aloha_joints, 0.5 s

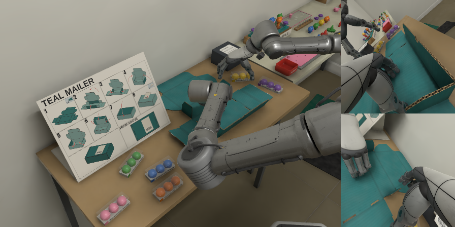R joints 42 37 -53 104 37 -73 36, 642 -119 100, -9 -10 -99, 88 47 -13, 104, tips 8 -14 131, 25 117 132, 7 118 133, -11 118 129. L joints 39 36 -57 98 63 -51 -29, 596 62 18, 12 0 -99, -13 99 -2, 75, tips 11 -5 133, 25 -100 134, 6 -94 135, -11 -96 131. Torso joints 805. Base. Camera -4 819 916, 55 -49 -68, -66 -75 0
[0.682, 0.624, -1.001, 1.708, 1.096, -0.898, -0.499, 0.73, 0.011, -0.005, 0.133, 0.025, -0.100, 0.134, 0.006, -0.094, 0.135, -0.011, -0.096, 0.131, 0.732, 0.644, -0.933, 1.815, 0.639, -1.270, 0.626, 1.00, 0.008, -0.014, 0.131, 0.025, 0.117, 0.132, 0.007, 0.118, 0.133, -0.011, 0.118, 0.129, 0.805, 0.000, 0.000, 0.000]

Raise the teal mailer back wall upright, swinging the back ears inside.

[0.672, 0.617, -1.008, 1.681, 1.103, -0.881, -0.525, 0.58, 0.011, -0.011, 0.134, 0.025, -0.096, 0.135, 0.006, -0.095, 0.135, -0.011, -0.096, 0.131, 0.854, 0.671, -0.939, 1.607, 0.984, -1.175, 0.212, 1.00, 0.008, -0.014, 0.130, 0.024, 0.117, 0.132, 0.007, 0.118, 0.133, -0.011, 0.119, 0.128, 0.804, 0.000, 0.000, 0.000]
